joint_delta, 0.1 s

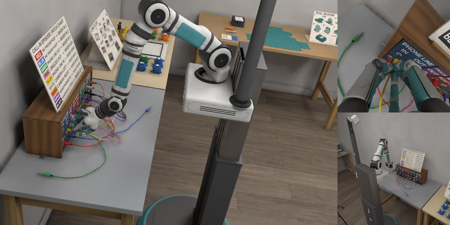R joints -26 52 117 32 -36 100, 618 184 148, 72 0 -69, -21 -95 -22, 4, tips 0 -9 143, 9 -3 144, 5 7 144, -5 10 145, -10 -6 145. Torso joints 908. Camera 222 1493 1169, 0 -84 -55, -99 -8 13

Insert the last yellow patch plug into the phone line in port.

R502502493502504495496t500502500i494502497m497495497r503492496l507506496
